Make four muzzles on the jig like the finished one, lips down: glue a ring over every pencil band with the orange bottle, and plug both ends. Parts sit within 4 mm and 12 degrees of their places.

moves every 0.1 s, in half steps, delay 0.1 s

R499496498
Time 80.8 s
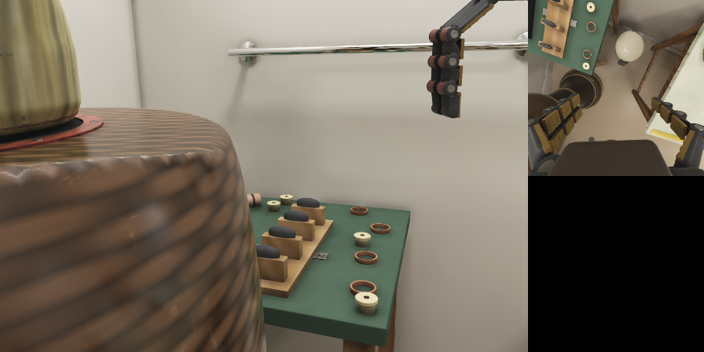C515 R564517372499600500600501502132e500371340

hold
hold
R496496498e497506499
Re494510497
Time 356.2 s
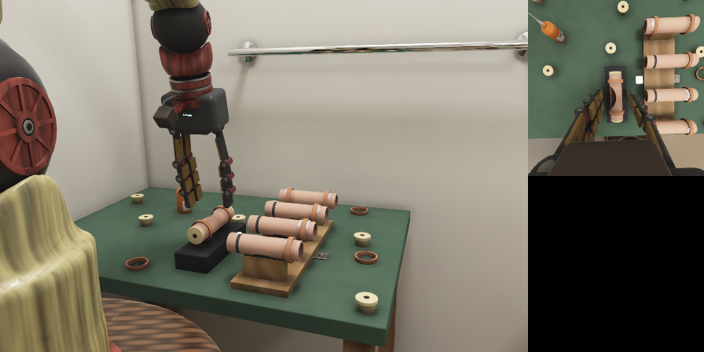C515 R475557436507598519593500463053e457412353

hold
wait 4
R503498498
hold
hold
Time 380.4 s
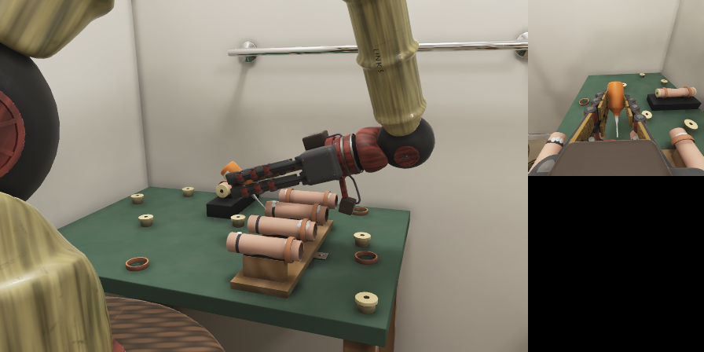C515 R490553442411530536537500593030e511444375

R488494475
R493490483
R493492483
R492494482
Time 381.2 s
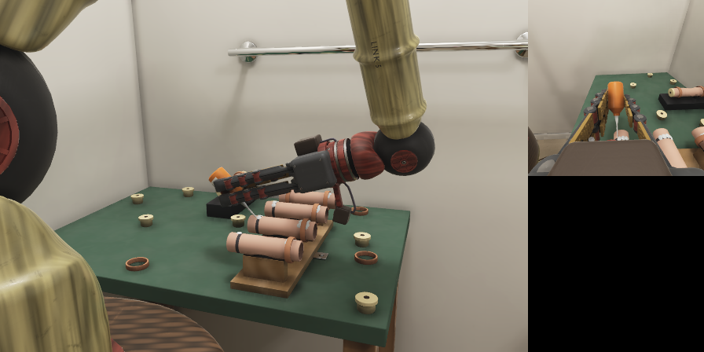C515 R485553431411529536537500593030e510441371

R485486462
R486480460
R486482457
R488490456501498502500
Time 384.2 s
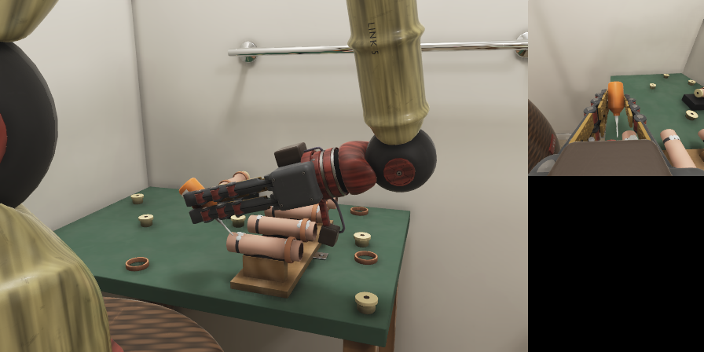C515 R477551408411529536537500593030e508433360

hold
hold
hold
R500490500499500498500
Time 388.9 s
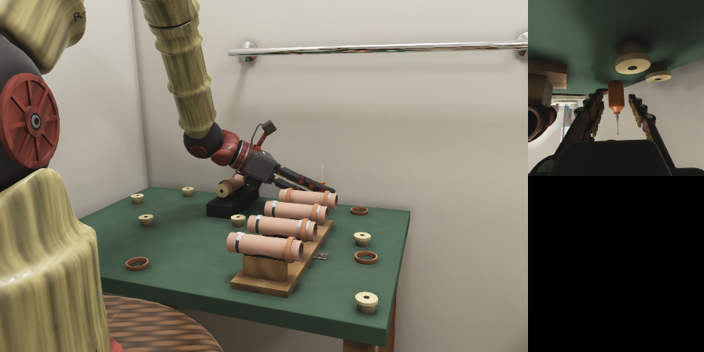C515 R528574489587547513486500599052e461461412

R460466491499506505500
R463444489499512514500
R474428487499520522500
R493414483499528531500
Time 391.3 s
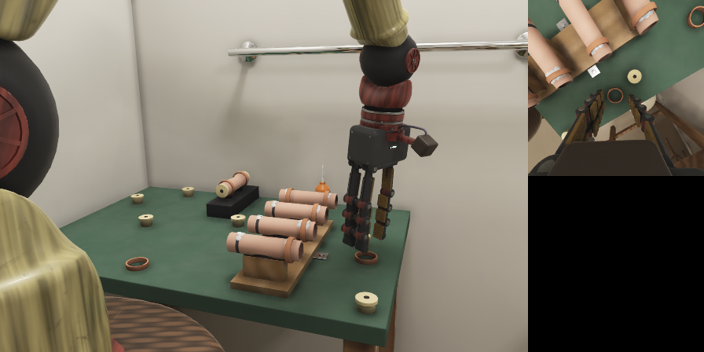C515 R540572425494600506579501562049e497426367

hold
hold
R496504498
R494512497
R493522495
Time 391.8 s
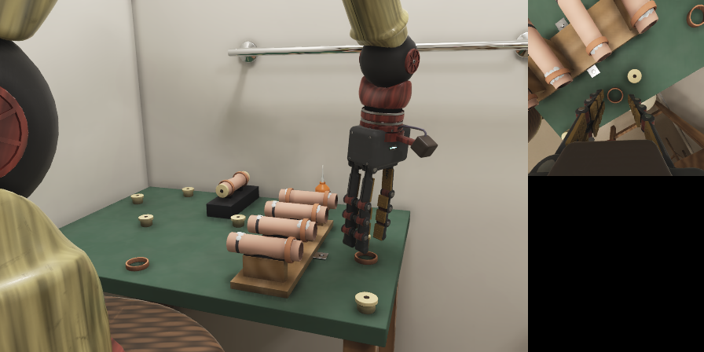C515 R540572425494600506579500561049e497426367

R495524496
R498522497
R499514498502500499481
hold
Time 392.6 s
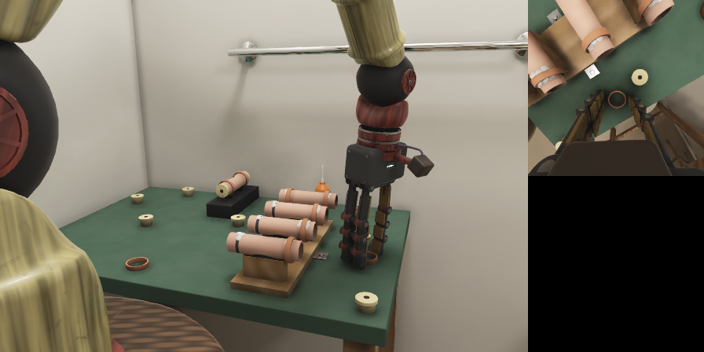C515 R539579425495600507579500561047e498429369

hold
hold
hold
hold
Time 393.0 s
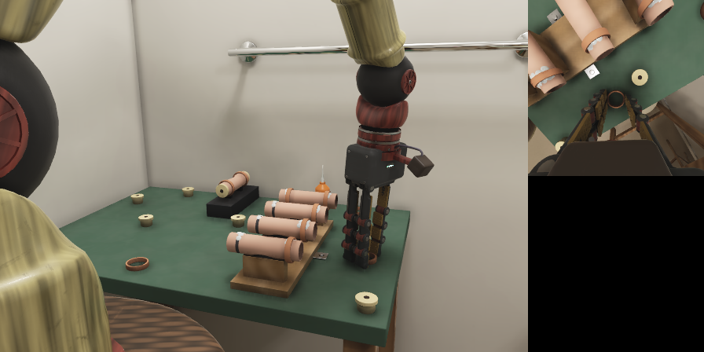C515 R539579425495600507579500561036e498429369

R499496498500500500490
hold
hold
hold
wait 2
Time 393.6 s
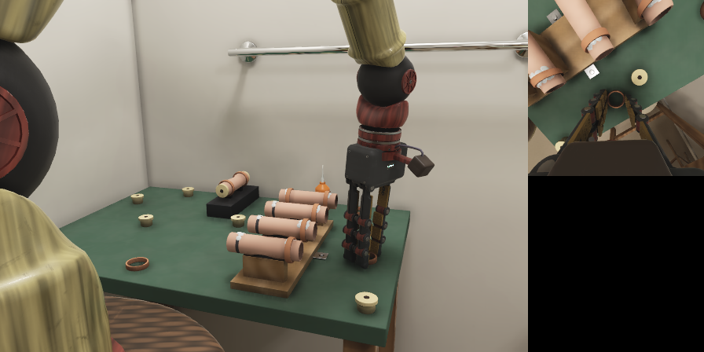C515 R540579425495600507579500561036e498429369

hold
R497490499
R496478500499498498500
R489460504493496495500
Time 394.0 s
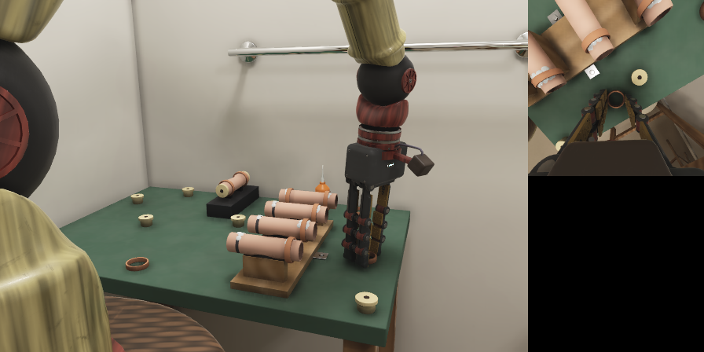C515 R539578425495600507579500562036e498429369

R480446509487494489500
R469432518477490481500
R457424525469488474500
R450422529465486467500
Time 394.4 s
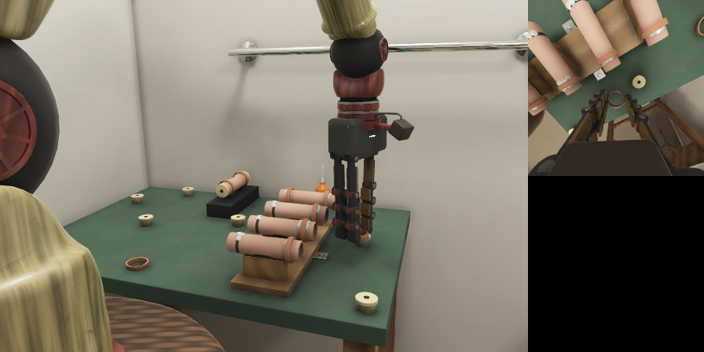C515 R535567427504600495575500566036e491424370

R448424530464484466500
R444432531464484463500
R440442533464484463500
R434462534467484464500
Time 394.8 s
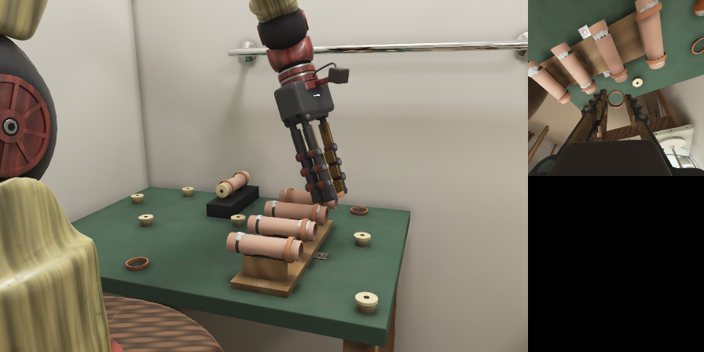C515 R524553434530592473567500574036e476422376

R428476540469484463500
R423492538471484462500
R419500540473484462500
R418506539473486462500
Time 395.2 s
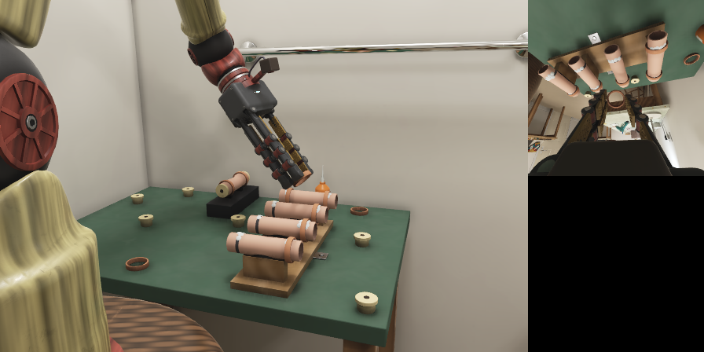C515 R510549442556573460558500581036e462428388

R420508538475486461500
R423512536475484461500
R429518533477484460500
R442532527478486459500
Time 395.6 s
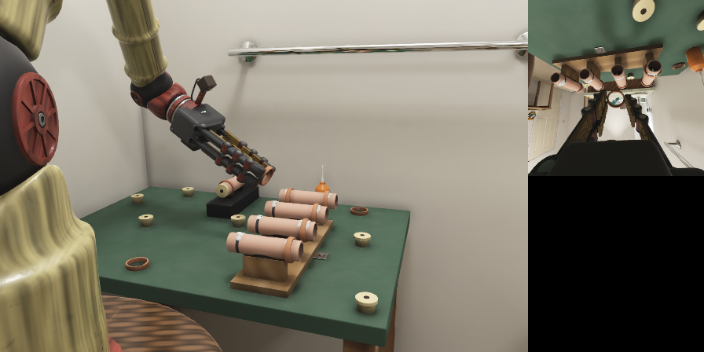C515 R494551450576548457549500587036e447442402

R456548519478486459500
R477560509480486463500
R495566499484488468500
R513556490490490476500
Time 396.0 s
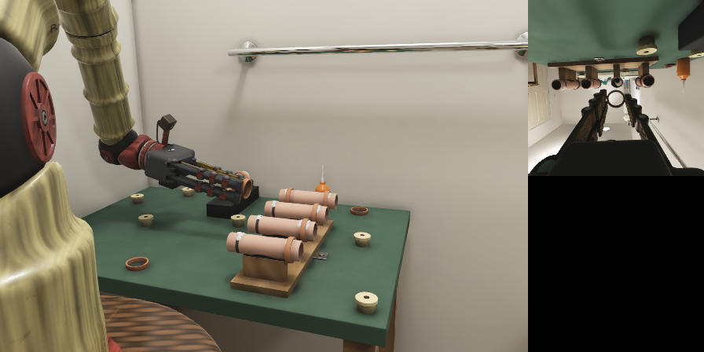C515 R486559454589522459542500591036e435464414

R522540487494494485500
R523520489
R520508491
hold
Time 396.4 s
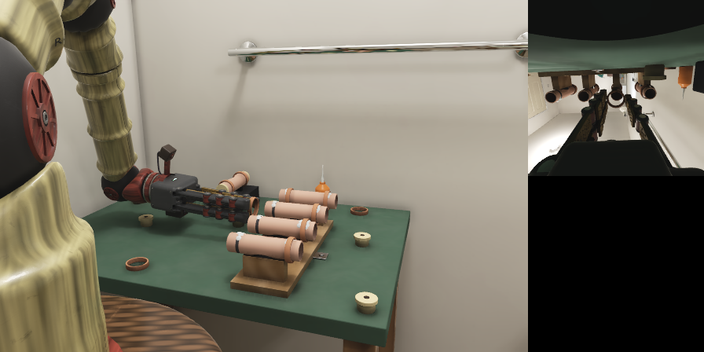C515 R489568453592509463538500593036e435476418

R505500497
hold
R501498497
hold
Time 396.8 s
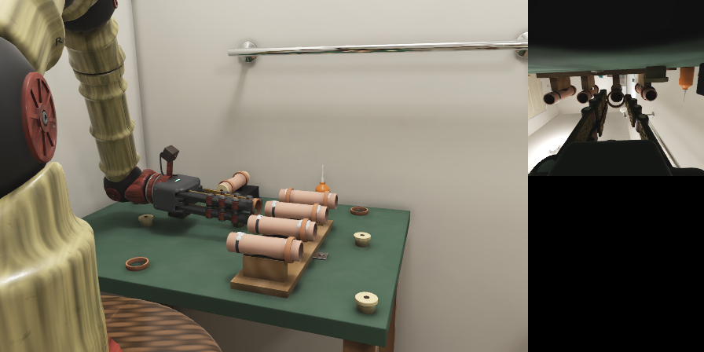C515 R490568452592509463538500593036e435476418

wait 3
R504498500
R506498499
hold
hold
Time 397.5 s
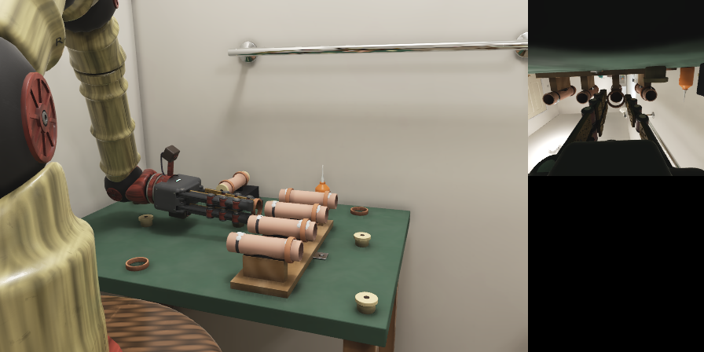C515 R490569452592509462538500593036e436476418

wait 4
R503496498500498500500
R505494497
R510494494501498502500
R516496491
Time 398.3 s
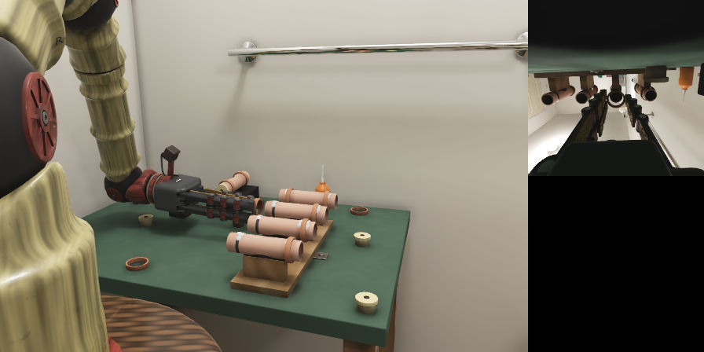C515 R491568452593509463537500593036e436476418

R518498492
R518498492
R515496494
R510496494
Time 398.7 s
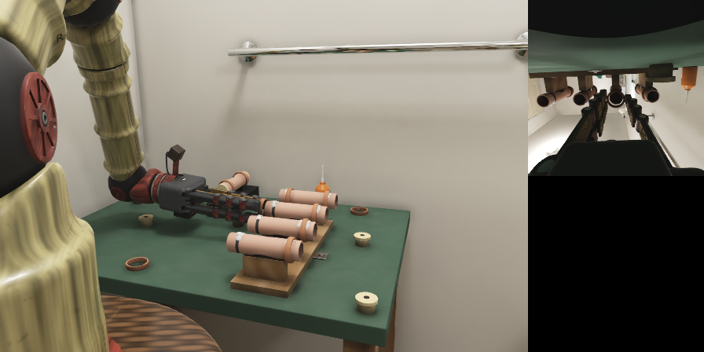C515 R494568451593510464536500593036e437474418

R507498496
hold
hold
hold
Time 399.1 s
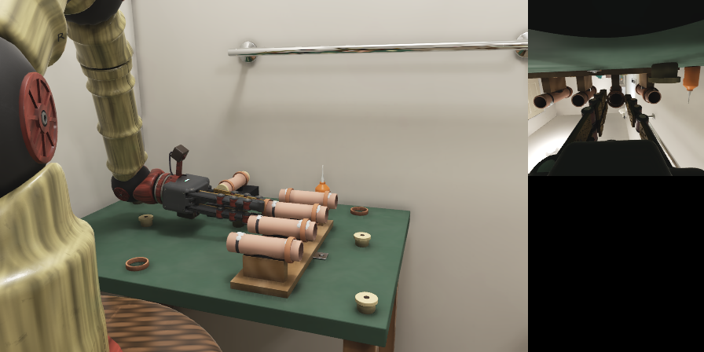C515 R495568451593510464536500593036e438474417

R507496496
R514496492
R520496491
R520498491
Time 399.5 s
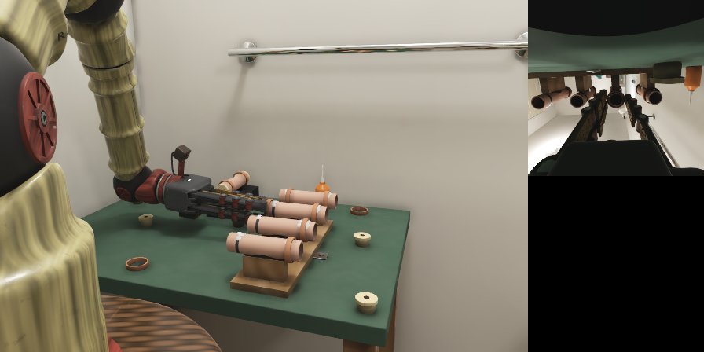C515 R497568450593510464536500593036e439473417

R513498495
R507498496
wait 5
R499496498
R497496499
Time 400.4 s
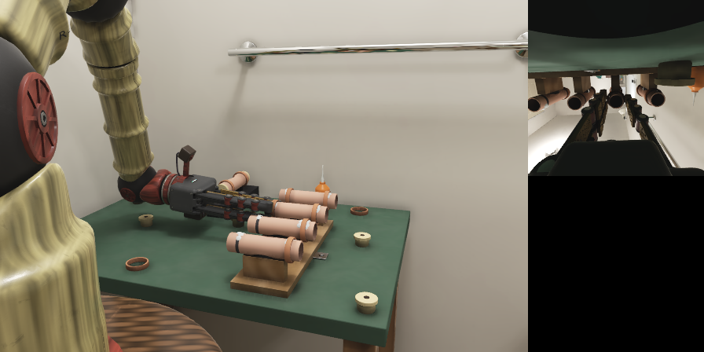C515 R499568449593510464536500593036e441473417

hold
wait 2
R501498497500500500514
hold
hold
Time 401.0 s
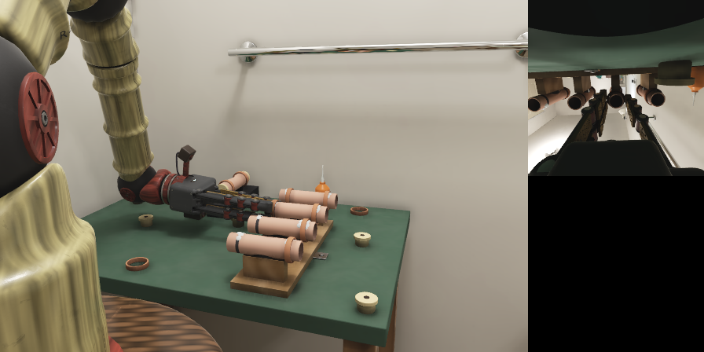C515 R499568449593510464536500593036e440473417

hold
R502496499
hold
R502496499
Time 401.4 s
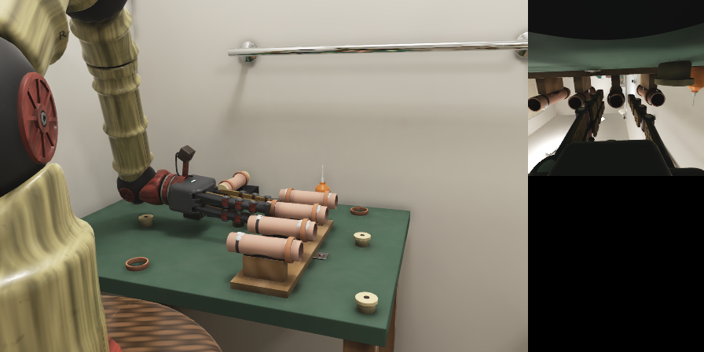C515 R498568449593510464536500593050e440473417

R493494500
R482490501501500502500
R463484501504498511500
R446482495510496524500
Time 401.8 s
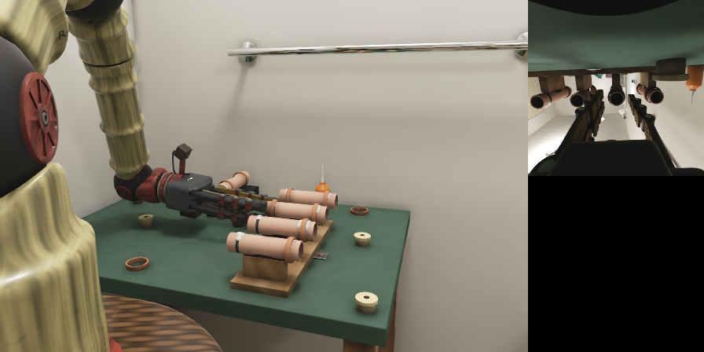C515 R496567450593511464536500593050e439473417

R430482483516492539500
R422486469520490553500
R418488460522490566500
R418492455522490573500
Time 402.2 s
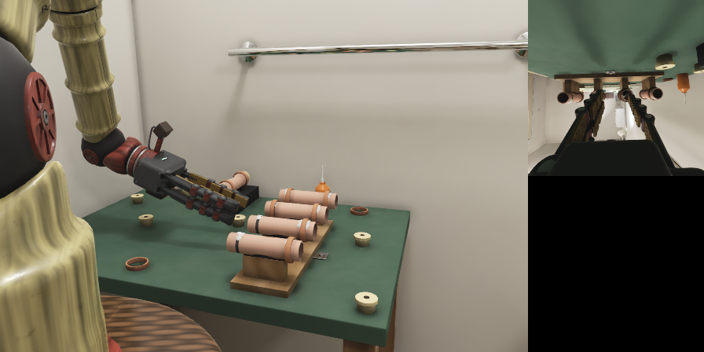C515 R481565445587541473530500595050e433454407

R419496452520490578500
R417498454520488581500
R416500452518488582500
R418502451515488581500
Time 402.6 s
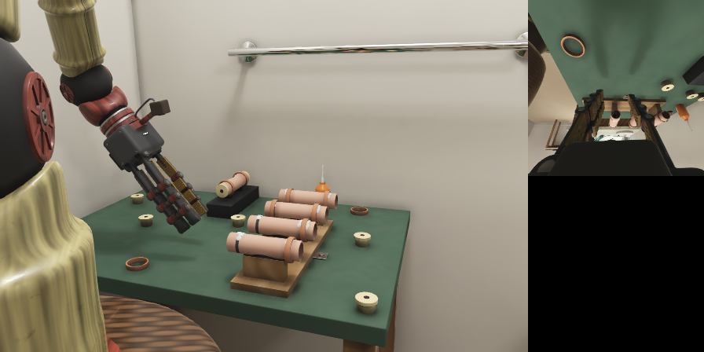C515 R464565436555583488522499598050e437427384

R424506454513490578500
R433510461511490570500
R448516470508492558500
R462522478505494544500
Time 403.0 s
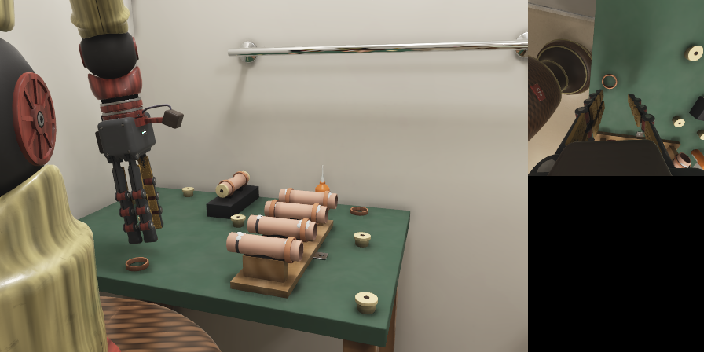C515 R450566427513599498515500599050e446414366

R479522487503496529500
R493520492
hold
hold
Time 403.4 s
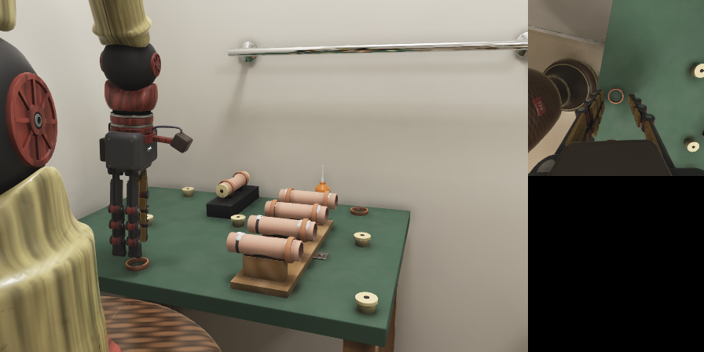C515 R444572425492600501512500599050e450414366

R502498499
hold
hold
hold
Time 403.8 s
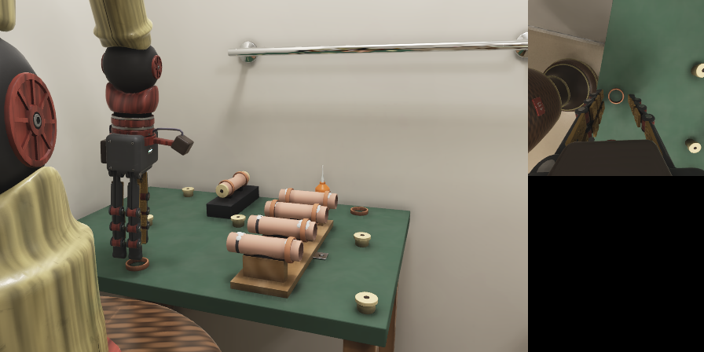C515 R444572425492600501512500599050e450415367

R501504497
R502512496
R502522496
R502526499
R502522499
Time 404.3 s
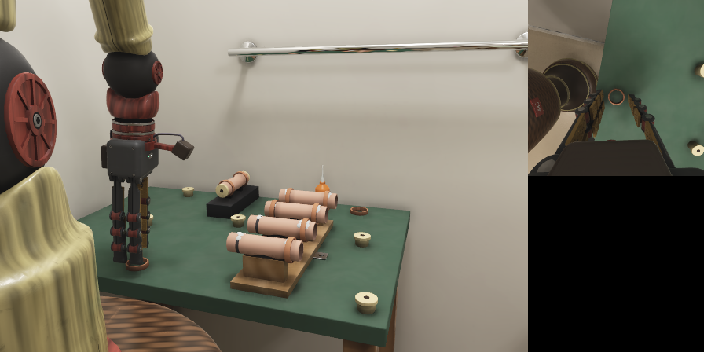C515 R445575424492600501512500599050e450416369

R502514499500500500480
R502506499
hold
R501498497
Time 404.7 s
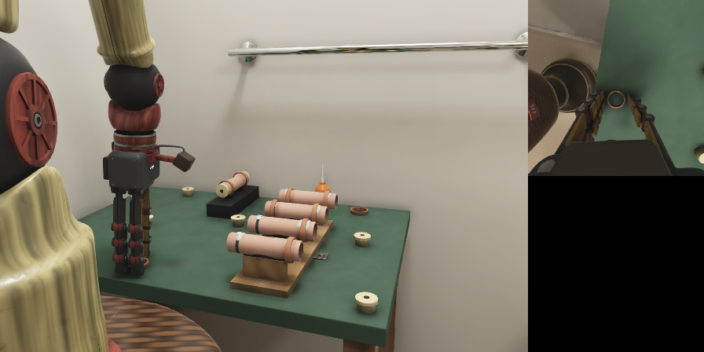C515 R445579425492600500512501599049e451419372

hold
hold
hold
hold
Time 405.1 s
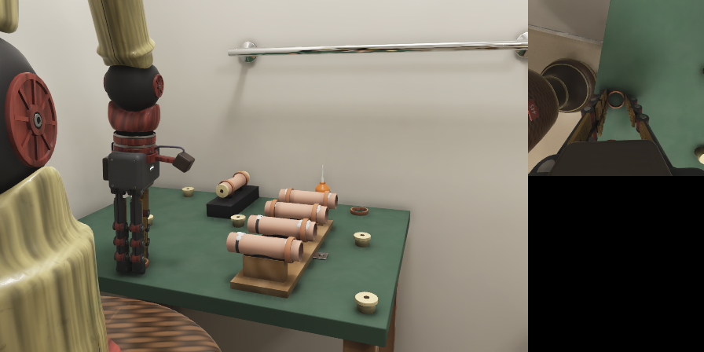C515 R445579424492600500512501599036e450419372

R502498499501500502490
hold
hold
hold
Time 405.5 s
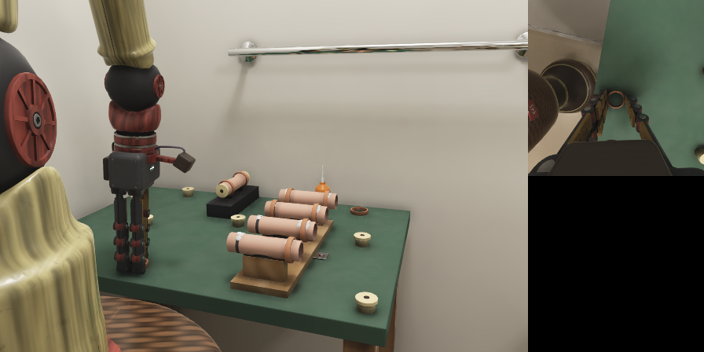C515 R445579424491600501512500599036e451419372

hold
hold
hold
hold
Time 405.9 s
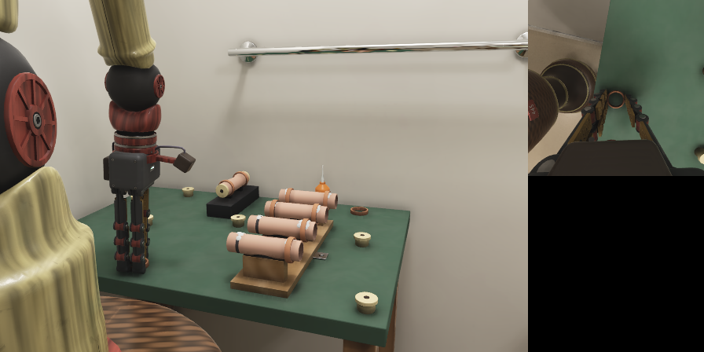C515 R445579424491600501512500599036e451419372

R501496497
R502490499501500497500
R503482498500500496500
R510470501498502485500
R519466505495504473500
R528468509494508457500
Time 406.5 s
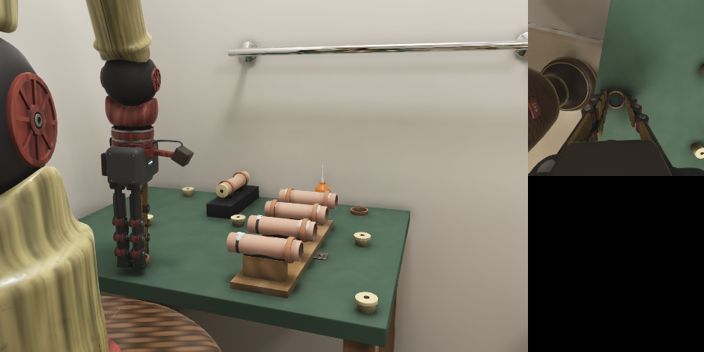C515 R445576424495600500512500599036e449417370

R537474511492510447500
R544478516489510437500
R551482519485512427500
R557484522484514421500
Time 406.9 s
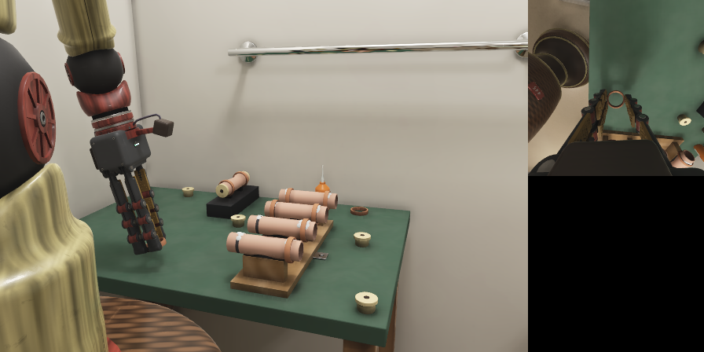C515 R452571427529596493518501598036e441418373

R559486521482512418500
R561486520480512419500
R562488519478512418500
R565492515478512423500
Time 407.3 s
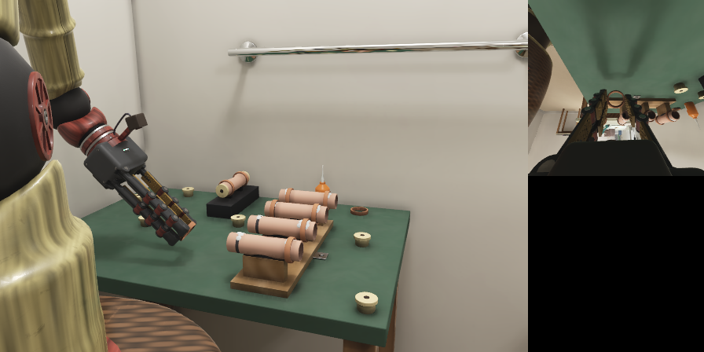C515 R463568432572565478528501596036e429435391

R567496512478510427500
R565498504480508442500
R558502496485506458500
R548502491490502476500
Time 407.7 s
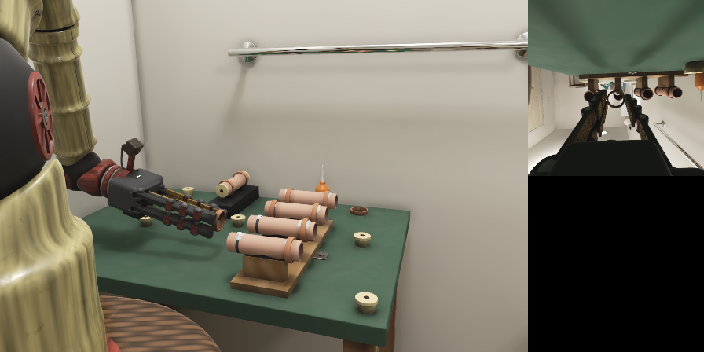C515 R476567435591520465536500593036e426461409

R532504488
R518502492
hold
hold
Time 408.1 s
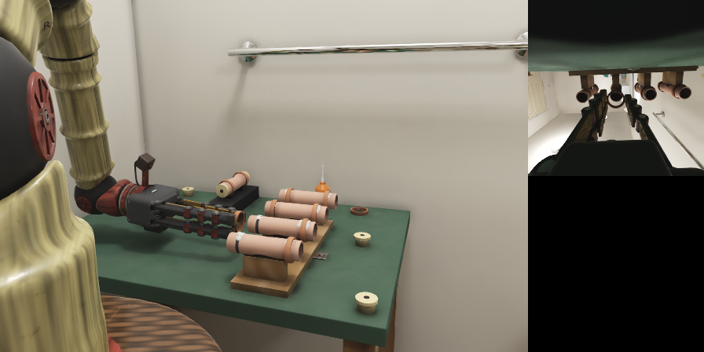C515 R483568434593509463537500593036e429468413

hold
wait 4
R503498498
R506498499
R511496496
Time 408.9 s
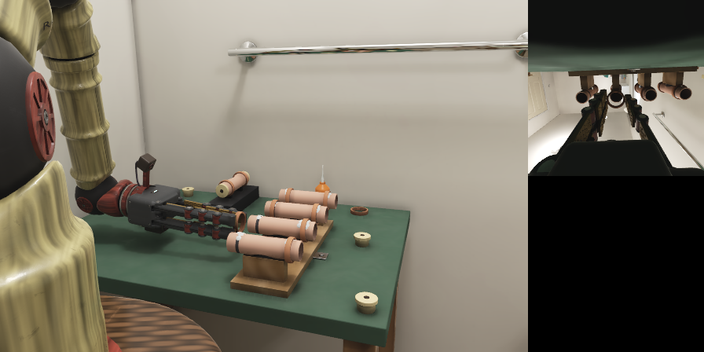C515 R483568434593509463537500593036e430468413

R517496493
R520496491
R518498492
R515498494
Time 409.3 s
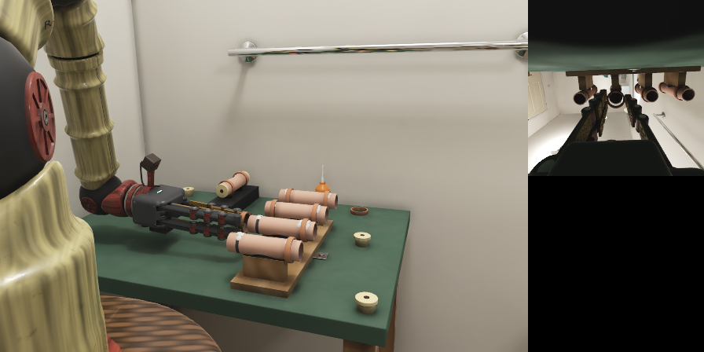C515 R485568433593509463537500593036e431468413

R510498494
R507496496
hold
hold
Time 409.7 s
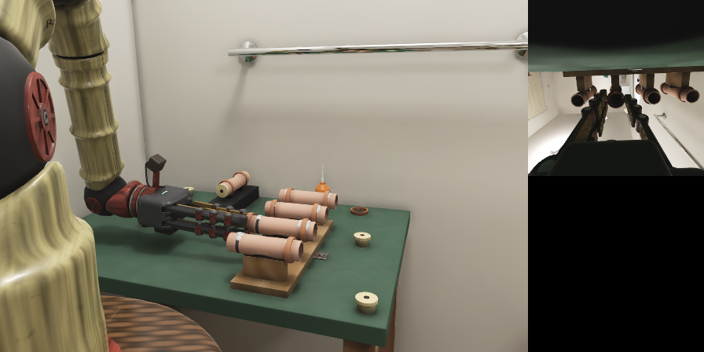C515 R488568432593509463537501593036e433467413

hold
R509498495
R515498494
R520498491
R520496491
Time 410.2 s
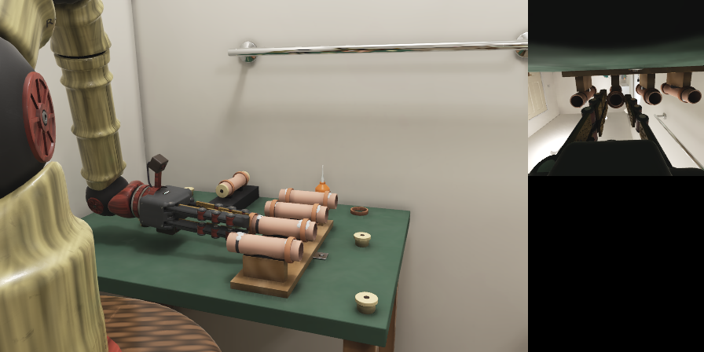C515 R489568432593509463537500593036e433467413

hold
hold
hold
hold
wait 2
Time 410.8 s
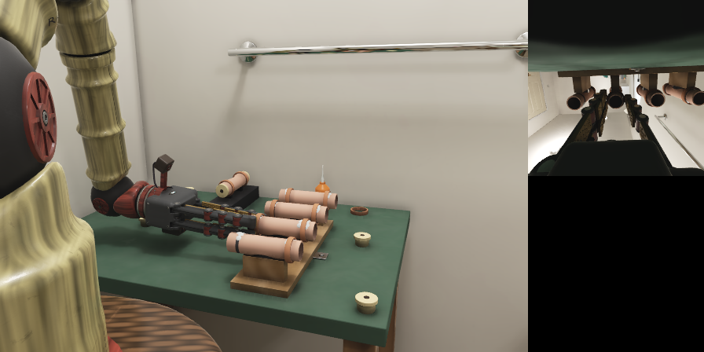C515 R492568431593509463537500593036e435467413

hold
hold
R497498499
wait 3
R505498497
R507498496
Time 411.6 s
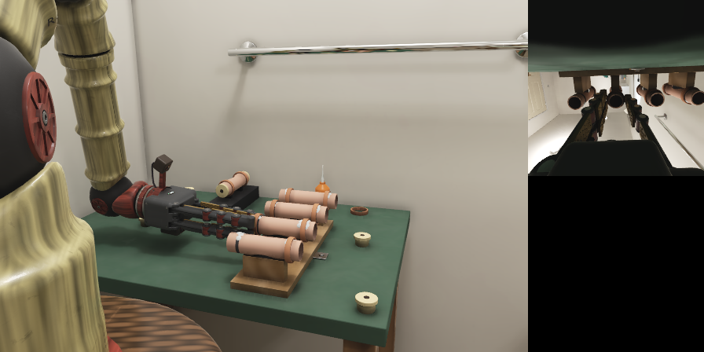C515 R491568431593509463537500593036e435467413

hold
hold
R502496499
hold
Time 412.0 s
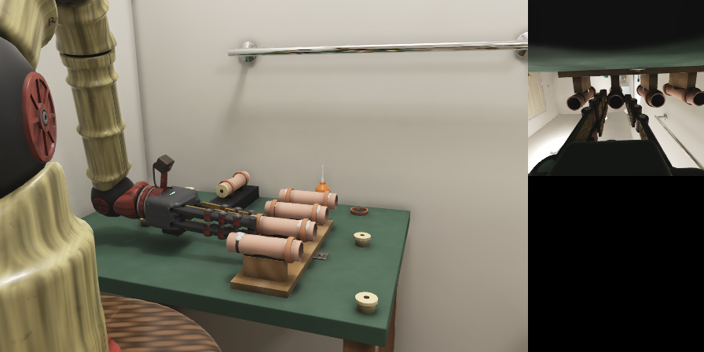C515 R492568431593509463537500593036e435467413

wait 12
R499498498
hold
hold
hold
R502496499503502501514
hold
